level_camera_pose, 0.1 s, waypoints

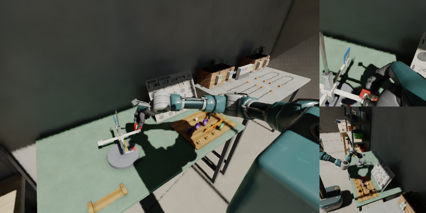R -101 498 578, -32 94 -10, -36 -2 93, 18, tips 16 29 124, 25 62 126, 7 62 125, -10 42 59, -22 41 54. Base. Camera 683, 1 56 83, 100 -2 0
R475625395468594490464498593018t500500500i500500500m500500500r500500500l500500500 B500500500

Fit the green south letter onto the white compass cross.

R475624395468594490464498593018t499501500i499502499m500501500r500499505l500499504
